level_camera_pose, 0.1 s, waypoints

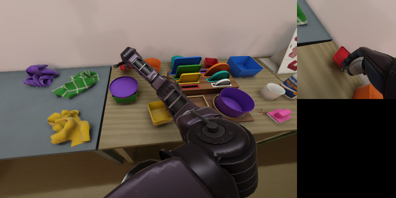R -142 453 597, 1 98 19, -38 -17 91, 0, tips 13 35 104, 20 46 105, 5 45 105, -9 35 47, -18 35 43. Base. Head -36 53. Camera 511, 0 80 60, 100 0 0
R464613399501598519462483591000t500500500i500500500m500500500r500500500l500500500 B500500500 E500500

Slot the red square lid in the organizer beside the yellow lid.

R468605399516595526440489579000t502513495i499493497m500494497l501499501 B499500500
